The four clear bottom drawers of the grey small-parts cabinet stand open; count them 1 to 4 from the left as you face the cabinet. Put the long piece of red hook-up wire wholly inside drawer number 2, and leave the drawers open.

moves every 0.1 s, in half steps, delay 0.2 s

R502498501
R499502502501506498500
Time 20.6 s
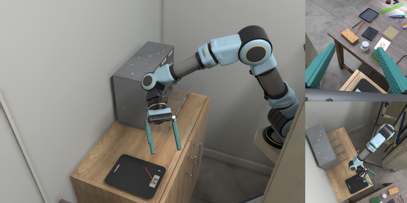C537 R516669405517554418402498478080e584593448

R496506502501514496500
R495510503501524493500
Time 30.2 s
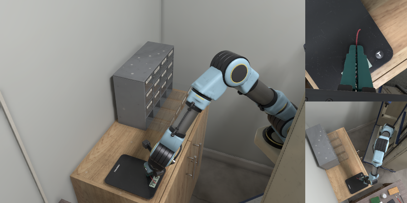C537 R500730430480590538588500547001e566609439

R508444536500496500500
R514440560498492499500
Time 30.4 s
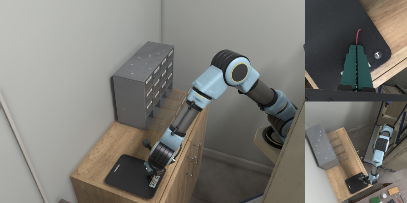C537 R500726432480590538588500547001e569606441

R520448581498490499500
R523460593500490500500
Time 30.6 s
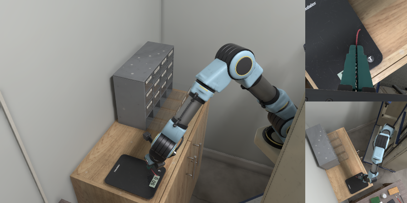C537 R502720438479590537587500550001e573601446

R523470599500488500500
R525478600500488500500
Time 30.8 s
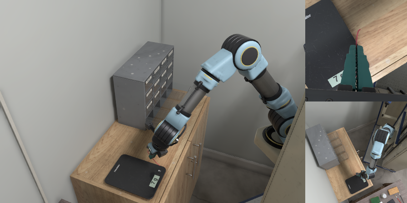C537 R504716448477590536585500553001e579596451

R523484602502488501500
R523486602502488501500
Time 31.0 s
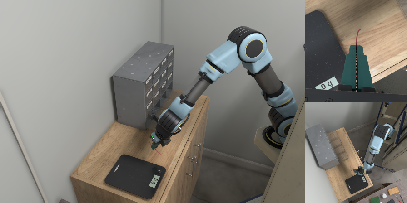C537 R506714456476590535583500556001e581594454

R523488602500488500500
R526492602501488498500
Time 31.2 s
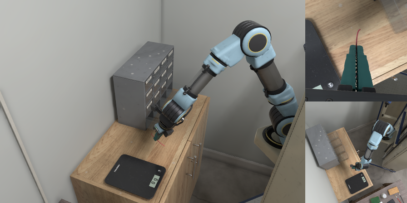C537 R509712470473590534579500561001e588590461

R526494602500490500500
R523496602500492500500
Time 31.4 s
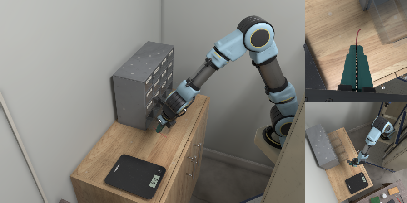C537 R511711478472590533577500564001e590589463

R523496602500492500500
R526498602500492500500
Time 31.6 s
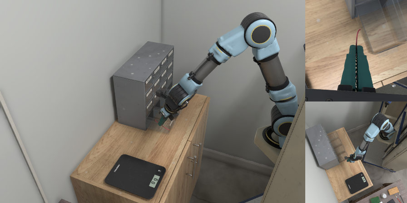C537 R514711490471590532575500566001e593588468

R525498603500492500500
R523500602500494500500
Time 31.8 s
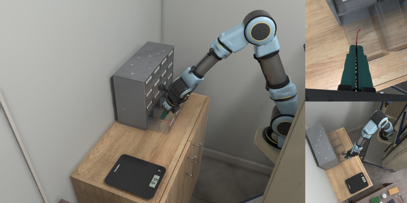C537 R517711504470590531572500569001e597587475

R523502596502496501500
R522504588
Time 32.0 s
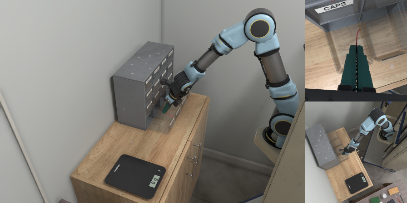C537 R519711512470590530571500571001e598588478

R519502569500498500500
R512500550
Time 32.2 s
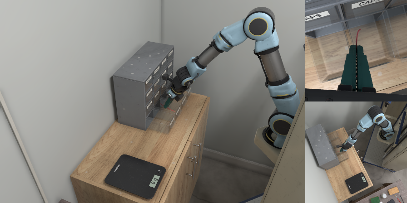C537 R522711525469590530570500572001e601589486

R506500526
hold
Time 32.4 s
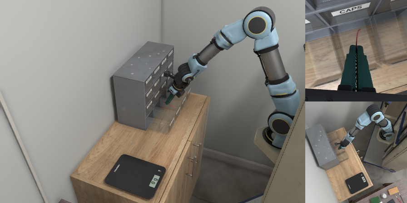C537 R523712531469590530569500572001e602590489

hold
hold
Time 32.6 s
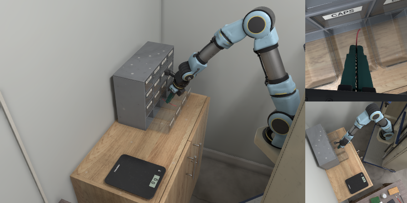C537 R523712532469590530569500572001e602590490

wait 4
R498512499
R496528499
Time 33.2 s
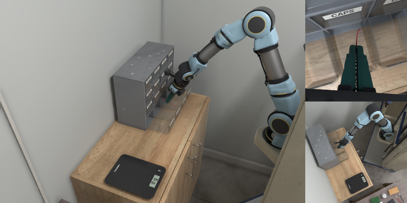C537 R523712532469590530569500572001e602590490

R496540502
R496546502
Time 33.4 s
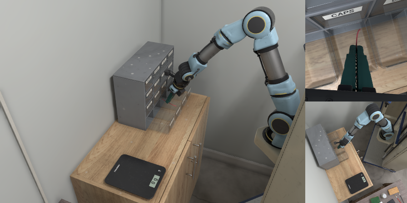C537 R523713531469590530569500572001e601590490

R496550502
R497548500
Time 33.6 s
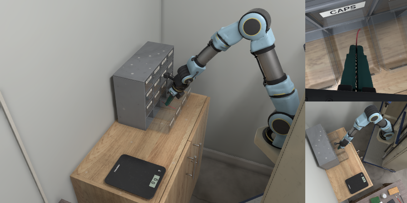C537 R522717532469590530569500572001e598592490

R500540500
R500532500
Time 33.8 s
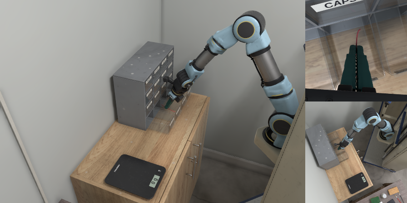C537 R522724532469590530569500572001e590596489

R500524500
R500516500
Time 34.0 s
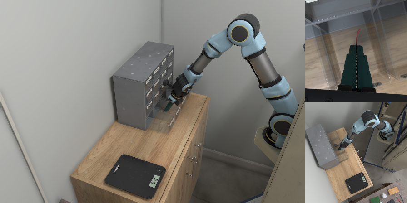C537 R522729532469590530569500572001e586598488

hold
hold
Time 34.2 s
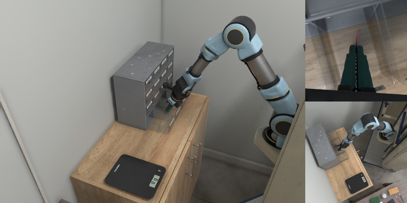C537 R522731532469590530569500572001e583599486

R503500500
hold
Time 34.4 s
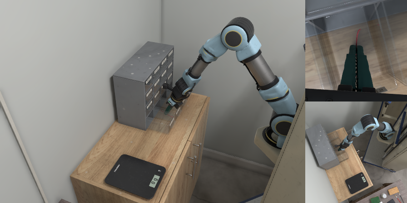C537 R522732532469590530569500572001e583599486

hold
R502500501500500500513
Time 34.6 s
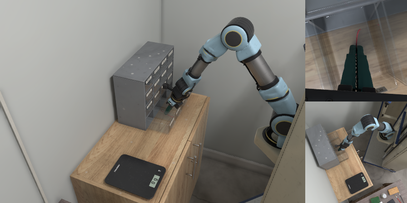C537 R522732532469590530569500572001e583599486

hold
hold
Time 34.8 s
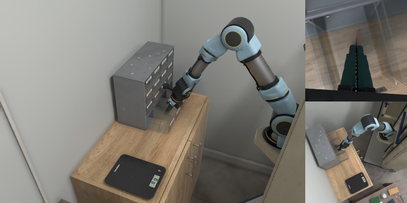C537 R522732532469590530569500572001e583599486

R498500499
R500496497
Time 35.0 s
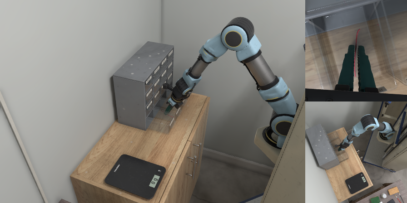C537 R522732532469590530569500572014e583599486

R501474498
R503446500
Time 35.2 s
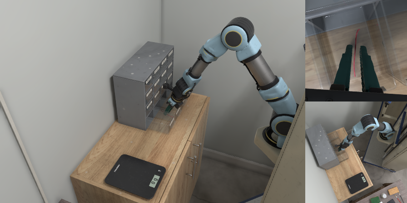C537 R522732532469590530569500572014e583599486

R507418498
R514402493500500500540
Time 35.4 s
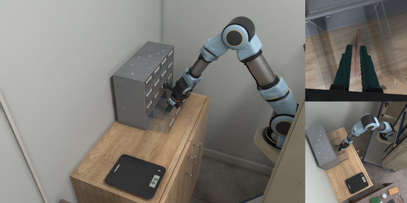C537 R522730532469590530569500572014e586598487

R525398490500500500540
R531404485498500499540
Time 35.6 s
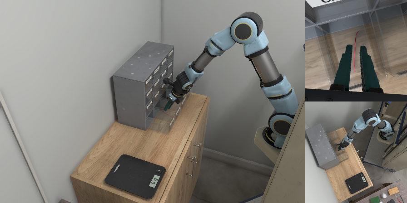C537 R522721532469590530569500572014e594593490

R534424485498500499540
R534450485500500500540
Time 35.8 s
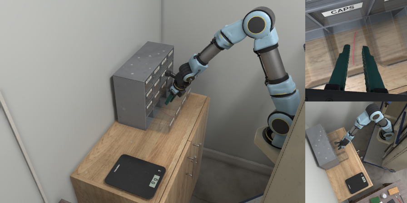C537 R525710531469590530569500572027e604588489

R522476490500500500535
hold
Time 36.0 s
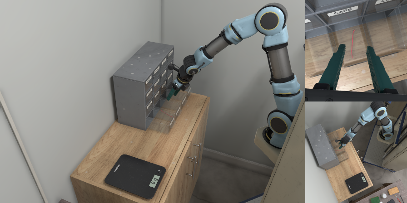C537 R529700528469590530569500572050e615583484

hold
hold
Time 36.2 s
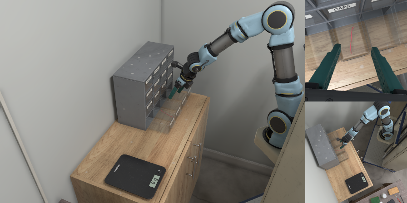C537 R531698528469590530569500572068e616583483

hold
hold
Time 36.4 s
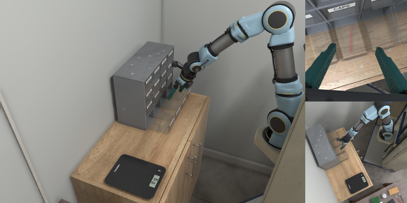C537 R531698528469590530569500572080e616583483

hold
hold
R502498501
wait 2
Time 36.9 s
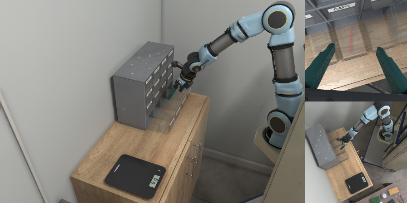C537 R531698528469590530569500572080e616583483

hold
hold
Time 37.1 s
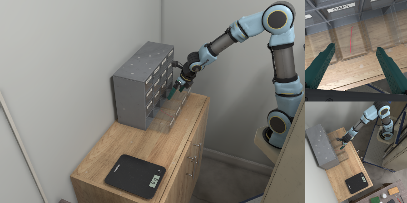C537 R531698528469590530569500572080e616583483

hold
hold
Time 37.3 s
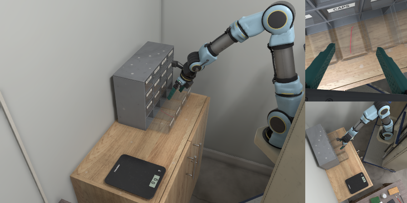C537 R531698528469590530569500572080e616583483

hold
hold
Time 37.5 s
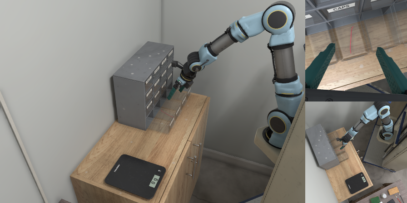C537 R531698528469590530569500572080e616583483

hold
hold
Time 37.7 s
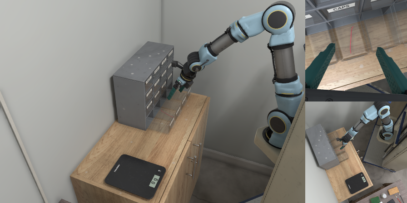C537 R531698528469590530569500572080e616583483

done
